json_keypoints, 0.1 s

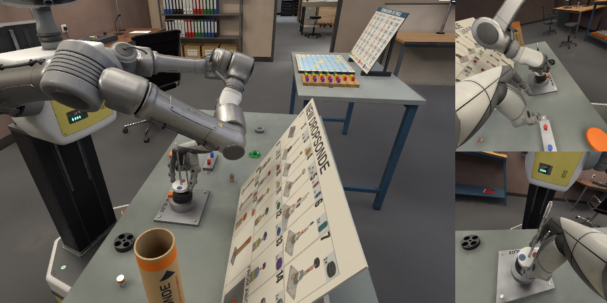R 539 -74 92, -9 -36 -93, -97 24 0, 34, tips 13 15 134, 17 81 136, 7 49 68, -11 47 60. L 537 127 162, -37 -18 -91, -44 90 1, 27, tips 14 -21 134, 16 -81 135, 7 -47 80, -11 -44 71. Base. Camera 933 -574 566, -37 77 -52, 90 43 -1
{"right": {"points": [550.0, -31.8, 203.7, 564.9, -81.0, 92.0, 512.7, -67.9, 92.2], "thumb": [12.7, 14.7, 134.0], "index": [16.7, 80.5, 135.8], "middle": [6.7, 49.1, 67.9], "ring": [-11.2, 46.9, 60.4]}, "left": {"points": [582.0, 147.7, 271.2, 526.7, 147.6, 162.2, 547.4, 105.5, 161.8], "thumb": [13.7, -20.9, 134.2], "index": [16.2, -81.1, 135.5], "middle": [7.0, -46.8, 80.0], "ring": [-10.9, -43.9, 70.7]}, "base": [0.0, 0.0, 0.000]}

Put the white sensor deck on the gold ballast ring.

{"right": {"points": [550.0, -32.0, 204.0, 568.0, -81.9, 92.3, 509.6, -67.3, 92.5], "thumb": [11.7, 9.8, 133.9], "index": [16.7, 87.0, 135.8], "middle": [6.7, 48.7, 70.4], "ring": [-11.2, 45.9, 62.9]}, "left": {"points": [582.1, 147.4, 271.2, 526.9, 147.5, 162.1, 547.5, 105.5, 161.7], "thumb": [13.5, -20.0, 134.2], "index": [16.1, -80.9, 135.5], "middle": [6.2, -46.8, 79.5], "ring": [-10.9, -43.8, 70.8]}}
